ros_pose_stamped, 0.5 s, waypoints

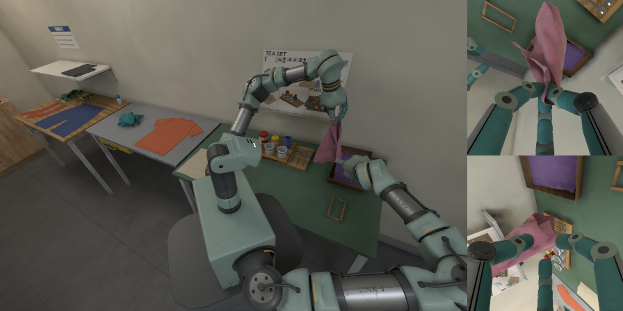R 524 85 270, 39 69 -61, -86 4 -51, 31, tips 0 -24 146, 20 11 146, -20 12 146. L 543 224 396, 30 -5 -95, -21 97 -11, 0, tips 0 6 147, 8 -3 148, -7 -4 148. Base. Camera -11 -360 892, 15 74 -66, 95 -30 -13
right_pose: {position: {x: 0.5242, y: 0.0848, z: 0.2697}, orientation: {x: -0.689, y: 0.577, z: 0.078, w: 0.432}}
right_gripper: {position: 0.0306}
right_thumb: {thumb_x: 0.0000, thumb_y: -0.0239, thumb_z: 0.1461}
right_index: {index_x: 0.0196, index_y: 0.0114, index_z: 0.1459}
right_middle: {middle_x: -0.0201, middle_y: 0.0119, middle_z: 0.1459}
left_pose: {position: {x: 0.5426, y: 0.2239, z: 0.3958}, orientation: {x: -0.114, y: 0.982, z: -0.041, w: 0.148}}
left_gripper: {position: 0.0000}
left_thumb: {thumb_x: 0.0000, thumb_y: 0.0062, thumb_z: 0.1473}
left_index: {index_x: 0.0081, index_y: -0.0032, index_z: 0.1483}
left_middle: {middle_x: -0.0070, middle_y: -0.0044, middle_z: 0.1484}
base: {forward: 0.0000, left: 0.0000, turn_left: 0.000}

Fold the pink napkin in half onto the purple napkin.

right_pose: {position: {x: 0.4983, y: 0.0974, z: 0.2780}, orientation: {x: -0.700, y: 0.574, z: -0.021, w: 0.424}}
right_gripper: {position: 0.0299}
right_thumb: {thumb_x: 0.0000, thumb_y: -0.0235, thumb_z: 0.1460}
right_index: {index_x: 0.0202, index_y: 0.0115, index_z: 0.1463}
right_middle: {middle_x: -0.0199, middle_y: 0.0113, middle_z: 0.1463}
left_pose: {position: {x: 0.5486, y: 0.2247, z: 0.3960}, orientation: {x: -0.250, y: 0.956, z: -0.051, w: 0.141}}
left_gripper: {position: 0.0533}
left_thumb: {thumb_x: 0.0000, thumb_y: -0.0272, thumb_z: 0.1213}
left_index: {index_x: -0.0326, index_y: 0.0194, index_z: 0.1067}
left_middle: {middle_x: 0.0338, middle_y: 0.0191, middle_z: 0.1059}
base: {forward: -0.0002, left: 0.0002, turn_left: 0.000}
